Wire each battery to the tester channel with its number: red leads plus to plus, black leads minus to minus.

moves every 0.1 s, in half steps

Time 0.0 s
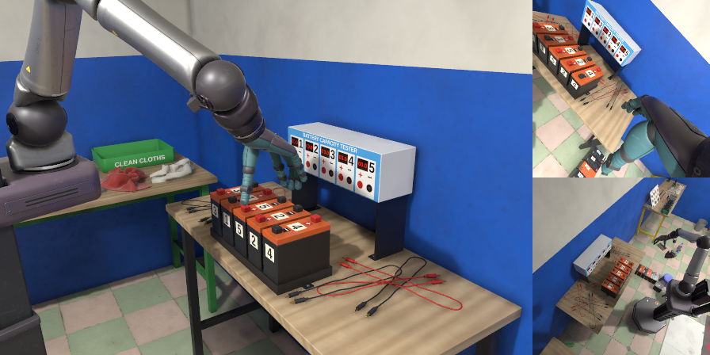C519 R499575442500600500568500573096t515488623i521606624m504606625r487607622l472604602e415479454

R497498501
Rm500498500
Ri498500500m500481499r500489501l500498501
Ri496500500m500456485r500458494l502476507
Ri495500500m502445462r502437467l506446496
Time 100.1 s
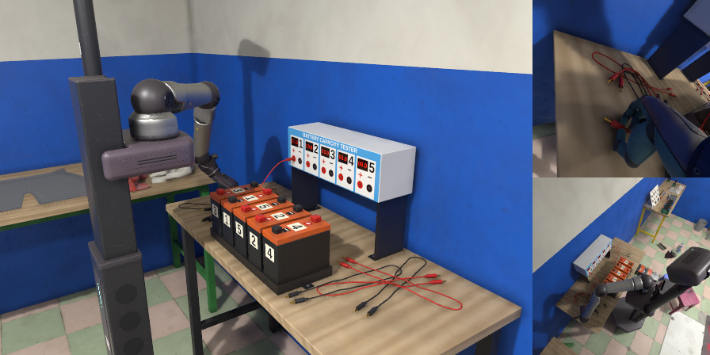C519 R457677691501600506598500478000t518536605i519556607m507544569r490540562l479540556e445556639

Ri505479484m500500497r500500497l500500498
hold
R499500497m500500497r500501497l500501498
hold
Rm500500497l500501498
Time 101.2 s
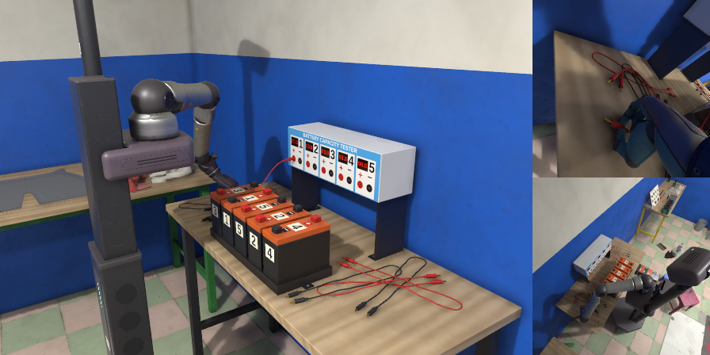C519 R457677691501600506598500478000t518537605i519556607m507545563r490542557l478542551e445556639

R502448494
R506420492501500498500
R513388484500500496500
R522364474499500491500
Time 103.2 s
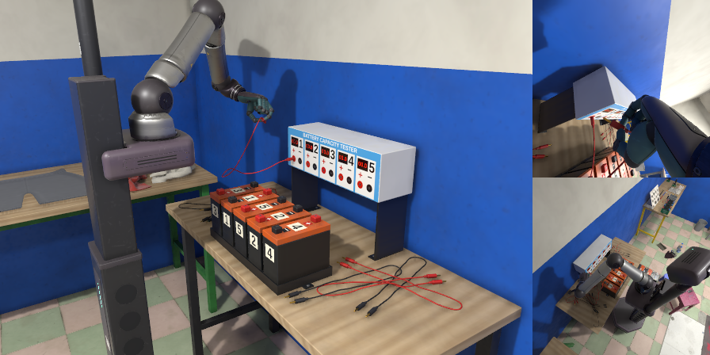C519 R497583650525583450594466490000t518536605i519556607m507545563r490543556l478542551e456489610

R560476373438512517500
R548500371439514522500
R532526368439516526500
R519546367440518529500
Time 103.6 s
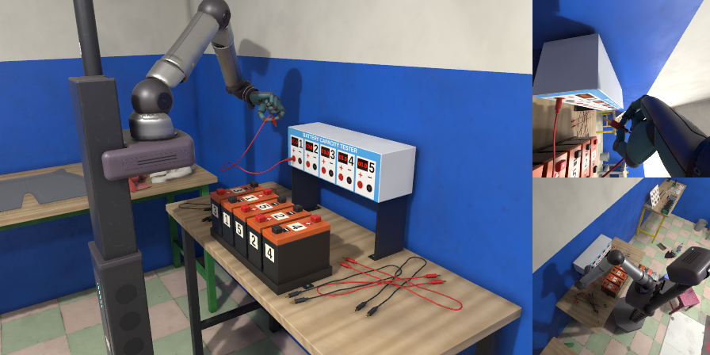C519 R506580630513564425596473494000t518536605i519556607m507545563r490543556l478542551e461490607

R503566369440518529500
R493582373442518530500
R481594377444518529500
R472602382449518528500e538594544
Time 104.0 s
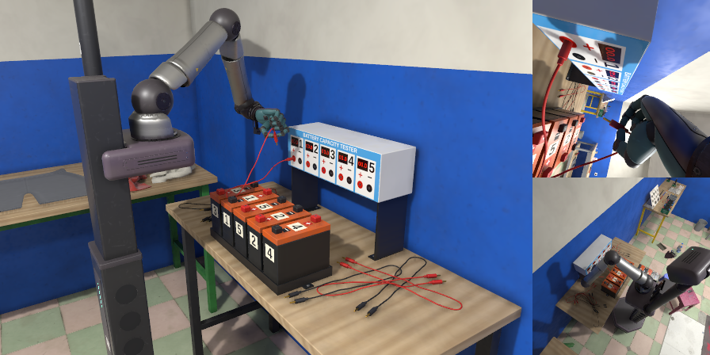C519 R505591610497538408599486491000t518536605i519556607m507545563r490543556l478542551e468499610

R465606392455516524500e523598553
R464604406458514521500e517604553
R467592430468508515500
R475576450476506511500
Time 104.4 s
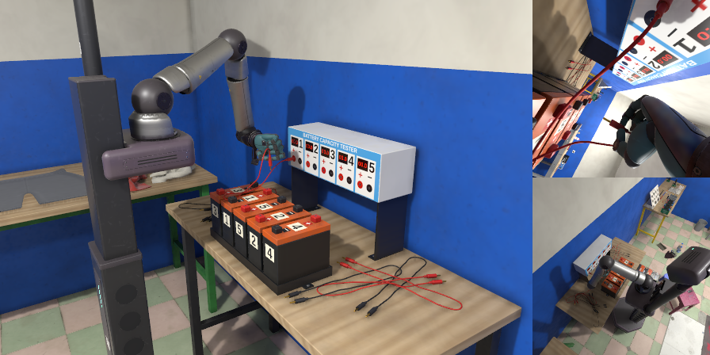C519 R500606595486514402599495485000t518536605i519556607m507545563r490543556l478542551e472515617

R486550470
R492530483492502503500
hold
Ri505478482
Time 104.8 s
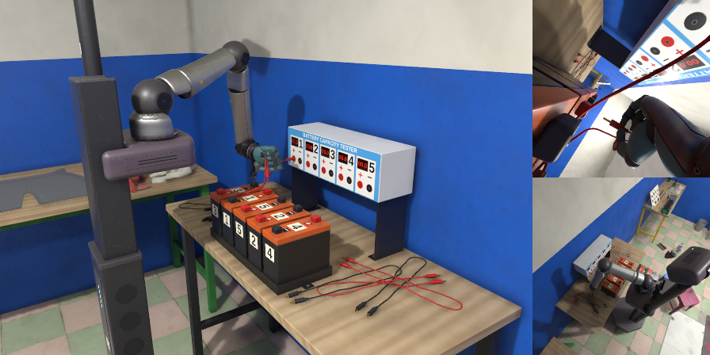C519 R498612591485507401599496484000t518536605i519556607m507545563r490543556l478542551e473522620

hold
hold
hold
R498510499501500498500
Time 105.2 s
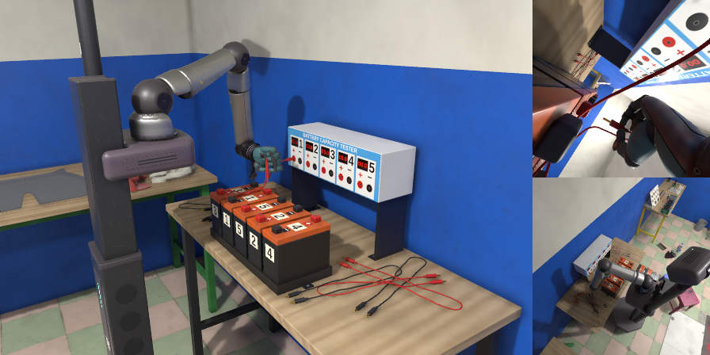C519 R498613591485507401599496484000t518536605i519556607m507545563r490543556l478542551e473523620

R496522498
R494532500
R496534498499500497500
R497532497
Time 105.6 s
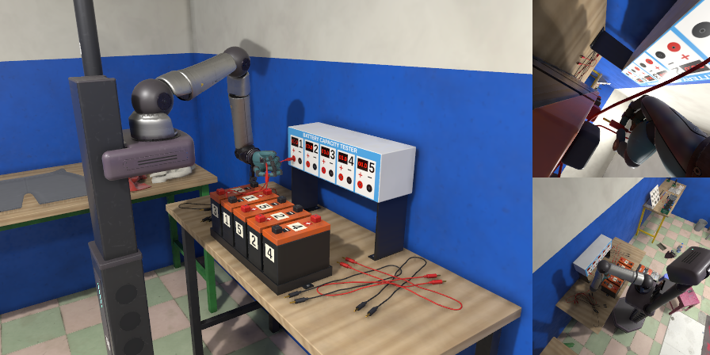C519 R498617591485507401599495484000t518536605i519556607m507545563r490543556l478542551e473527621

R499526497
R499518497
R499510497
hold
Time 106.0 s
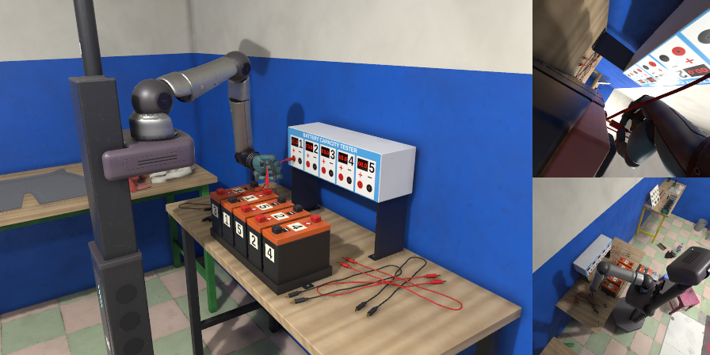C519 R498620591485507401599495484000t518536605i519556607m507545563r490543556l478542551e474530622

hold
hold
R499508497501500498500
R497518497500500496500
R497526497499500491500e491534516
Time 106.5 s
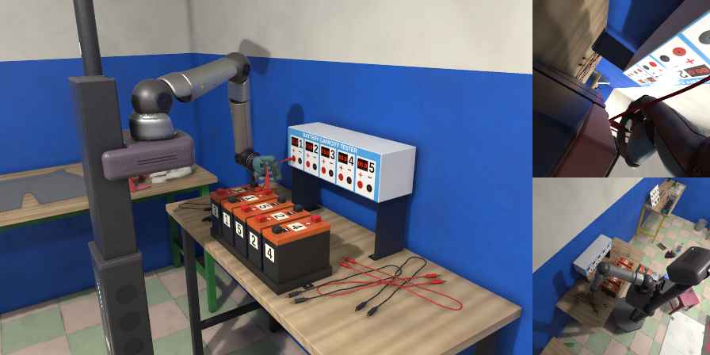C519 R498621591485507401599493484000t517537605i519556607m507545563r490543556l478542551e474531622

R497532497498500488500t504520489i505478481e481542525
R497530497497502488500e475544528
R496530498e476538525
R496526498498500495500t506521486i505479484
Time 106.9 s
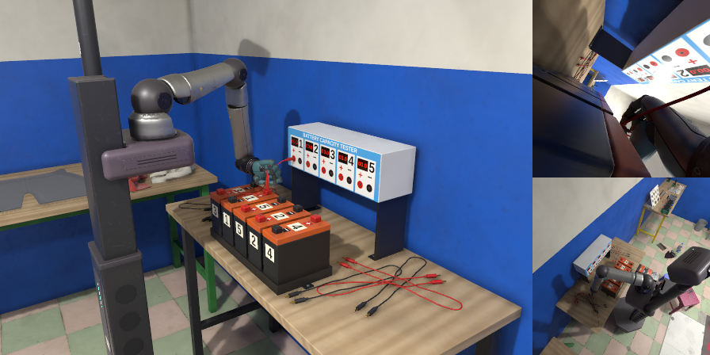C519 R498624591484506401598487483000t514537605i519556607m507545563r490543556l478542551e471536625

hold
hold
hold
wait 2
R501506498t505511494i503488493
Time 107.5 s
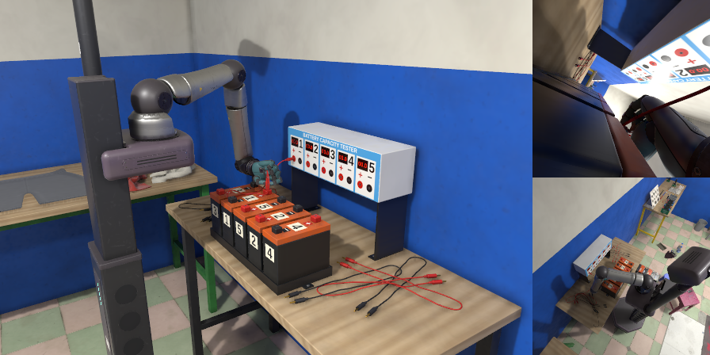C519 R498625591485506401598485484000t512538605i519556608m507545563r490543556l478542551e469537626

R503500499t500499500i500499500
R503498503500500500500t500498500i500502500
R504496510t500496500i499504499
R505492524t501496501
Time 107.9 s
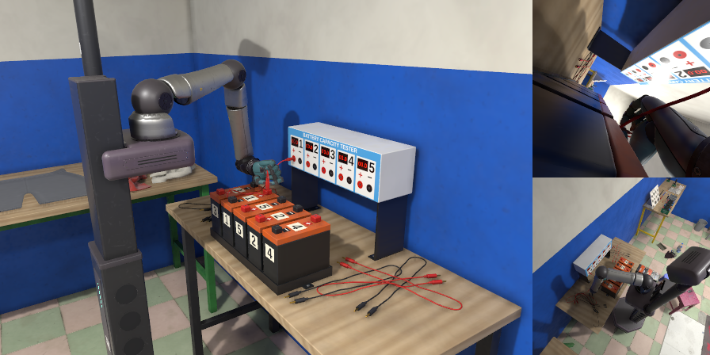C519 R498625593485506401598485484003t512534605i518559608m507545563r490543556l478542551e469537626

R506488533t500497500e478502517
R505486539t503499500i500502500m500499505r500498503l501498502e470496520
R505484535t504500500m500498507r500499503l500499503e467494521
R502486525t504500501m499499509r500498507l501498505
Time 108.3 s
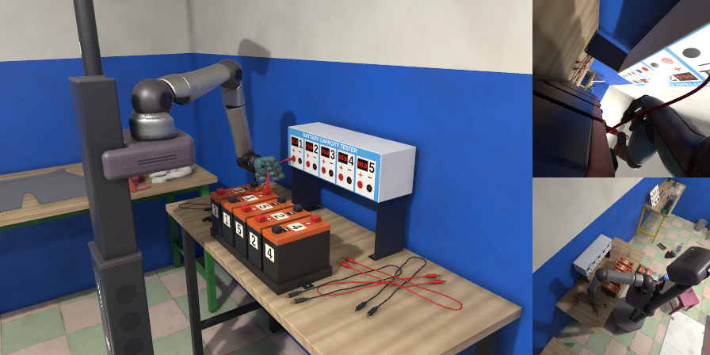C519 R499623598485506401598485484005t515532606i518562607m507543568r490542559l478541554e466537629

Rt503500501m499500506l500499503
R501496503m500501504r500500504
Rr500500502l500500502
Rm500500502r500500502
hold
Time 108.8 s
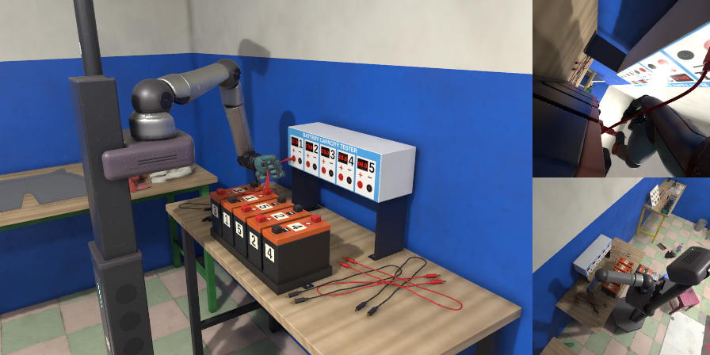C519 R499622600485506401598485484006t517532606i518562608m506543574r490541565l478540558e464537630

Rr500500502l501500502
hold
hold
R499500497
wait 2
R496492509504498502500t500498500i499502500
R490484524508494501500
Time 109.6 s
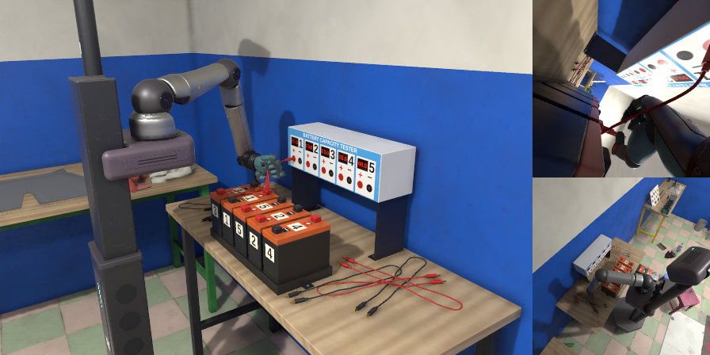C519 R499622600485506401598485484006t517532606i518562608m506543574r490541566l479539559e464536630

R483472545516488504500i500501500
R475462563525482508500
R474458582535476515500
R474460598543470521500
